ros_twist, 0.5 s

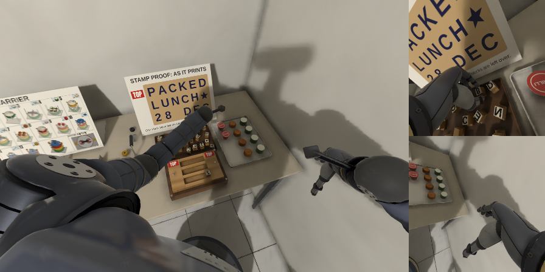R 458 -146 261, 0 0 -100, 100 0 0, 96, tips 15 -12 123, 21 106 124, 4 106 125, -13 107 122, -28 104 102. L 600 356 31, 0 0 -100, -51 -86 0, 11, tips 15 -28 124, 16 -66 125, 7 -43 74, -10 -40 66, -21 -39 60. Base. Head 29 52. Camera 115 37 709, 53 30 -79, 49 -87 0

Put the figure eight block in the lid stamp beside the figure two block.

right_twist: {linear: {x: 0.000, y: 0.000, z: 0.000}, angular: {x: 0.00, y: 0.00, z: 0.00}}
right_gripper: {position: 0.096}
right_thumb: {thumb_x: 0.000, thumb_y: 0.000, thumb_z: 0.000}
right_index: {index_x: 0.000, index_y: 0.000, index_z: 0.000}
right_middle: {middle_x: 0.000, middle_y: 0.000, middle_z: 0.000}
right_ring: {ring_x: 0.000, ring_y: 0.000, ring_z: 0.000}
right_little: {little_x: 0.000, little_y: 0.000, little_z: 0.000}
left_twist: {linear: {x: 0.000, y: 0.000, z: -0.001}, angular: {x: 0.00, y: 0.00, z: 0.00}}
left_gripper: {position: 0.004}
left_thumb: {thumb_x: 0.000, thumb_y: -0.012, thumb_z: 0.001}
left_index: {index_x: 0.000, index_y: 0.006, index_z: 0.000}
left_middle: {middle_x: 0.000, middle_y: 0.000, middle_z: 0.000}
left_ring: {ring_x: 0.000, ring_y: 0.000, ring_z: 0.000}
left_little: {little_x: 0.000, little_y: 0.000, little_z: 0.000}
cmd_vel: {linear: {x: 0.000, y: 0.000}, angular: {z: 0.000}}
head: {pan: 0.00, tilt: 0.00}
